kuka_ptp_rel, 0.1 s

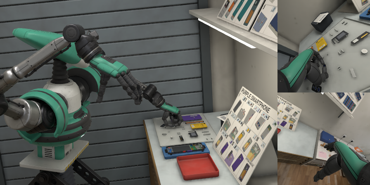R joints 20 118 20 94 -65 83 -167, 415 -413 1301, 0 0 -100, 100 0 0, 96, tips 15 -12 123, 21 106 124, 4 106 125, -13 107 122, -28 104 102. L joints 47 111 -74 115 57 -24 52, 377 521 861, 1 0 -100, -96 -30 -1, 2, tips 18 -34 106, 18 -58 108, 6 -44 67, -10 -41 59, -21 -41 54. Torso joints 256. Base. Camera 797 -1554 1650, -26 93 -27, 96 25 -9

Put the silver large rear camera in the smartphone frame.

L: PTP_REL {A1 -0.12, A2 0.45, A3 0.36, A4 0.19, A5 0.88, A6 -0.01, A7 -0.67}
L: GRIP(0.0)
L: SET_middle({middle_x 0.0, middle_y -1.0, middle_z -0.8})
L: SET_ring({ring_x 0.0, ring_y -1.0, ring_z -0.7})
L: SET_little({little_x -0.1, little_y -0.8, little_z -2.1})
